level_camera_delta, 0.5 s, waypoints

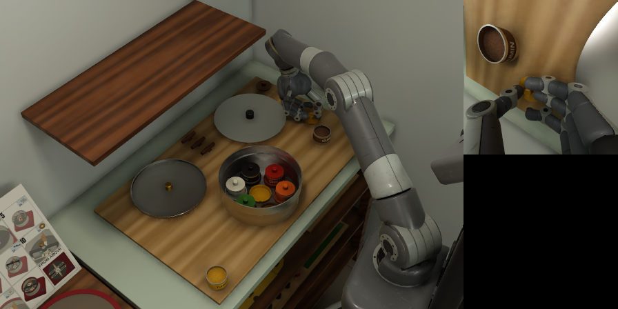R 195 1289 1402, 29 95 -11, -89 31 32, 19, tips 0 -46 176, 30 -17 152, 0 -4 167, -30 -16 152. Base. Camera 1321, -3 73 69, 100 4 0

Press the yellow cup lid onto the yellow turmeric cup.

R500499500500499500481t500524502i500500500m500500500r500500500 B500500500
